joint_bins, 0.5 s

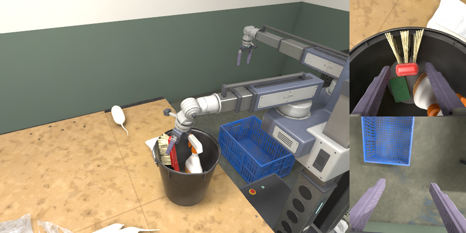R joints 0 154 189 0 -90 0, 793 -170 990, 0 0 -100, 0 100 0, 80. L joints 83 39 52 14 -77 132, 168 704 1003, 26 19 -95, 60 -80 1, 63. Torso joints 739. Camera -510 1008 1705, 73 -34 -59, -42 -91 0

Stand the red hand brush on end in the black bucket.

128 128 128 128 128 128 255 128 128 128 128 128 128 200 148
